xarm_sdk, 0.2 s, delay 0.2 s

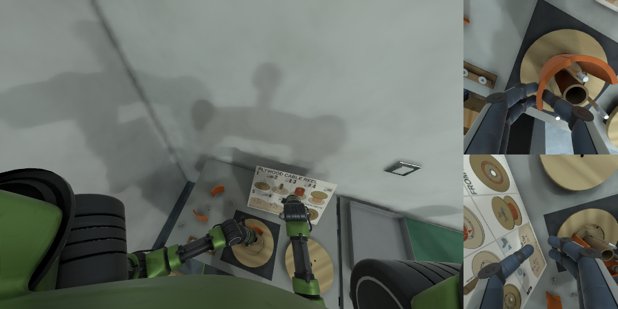R 357 -222 188, 0 0 -100, -94 34 0, 22, tips 0 -20 146, 12 19 147, -12 19 147. L 210 -31 119, -1 4 -100, 18 -98 -4, 2, tips 0 8 145, 12 -11 146, -12 -11 146. Base. Camera 101 11 1033, 55 9 -83, 15 -99 0
right.set_servo_cartesian([357.3, -221.8, 188.2, -180.0, 0.2, -110.1])
right.set_gripper_position(146)
right.move_thumb(0.0, -19.7, 145.5)
right.move_index(11.5, 19.1, 146.8)
right.move_middle(-11.5, 19.0, 146.9)
left.set_servo_cartesian([210.4, -30.5, 119.2, -177.5, 0.0, 10.4])
left.set_gripper_position(13)
left.move_thumb(0.0, 8.1, 145.2)
left.move_index(11.5, -11.3, 145.6)
left.move_middle(-11.5, -10.6, 146.5)
base.move(0.0, 0.0, 0.0)

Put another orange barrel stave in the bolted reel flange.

right.set_servo_cartesian([357.2, -221.8, 188.2, -180.0, 0.2, -110.1])
right.move_thumb(0.0, -19.6, 145.5)
right.move_index(11.5, 19.4, 146.9)
right.move_middle(-11.5, 19.1, 147.1)
left.set_servo_cartesian([210.3, -29.8, 115.9, -178.0, 0.6, 10.9])
left.set_gripper_position(2)
left.move_thumb(0.0, -0.9, 141.2)
left.move_index(11.5, -3.6, 142.5)
left.move_middle(-11.5, -1.8, 143.7)
base.move(-0.1, 0.0, 0.0)
